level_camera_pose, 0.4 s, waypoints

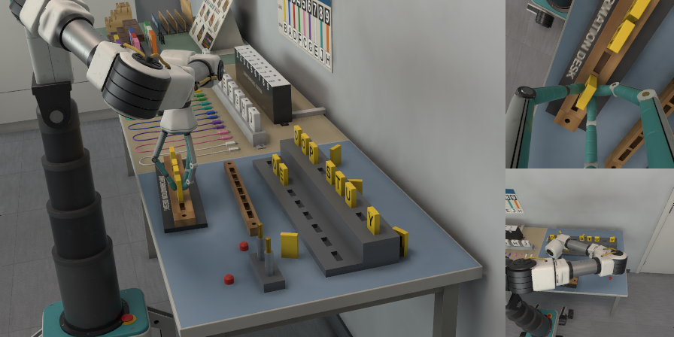R -217 746 1549, -7 100 -2, 98 7 16, 7, tips 0 -14 199, 6 6 197, -4 6 197. Base. Camera 813, -3 42 91, 100 6 0
R446687637493600498598507516007t500500500i500500500m500500500 B500500500

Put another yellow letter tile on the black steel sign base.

R446689637493600498598507516000t500513495i493491496m507489496
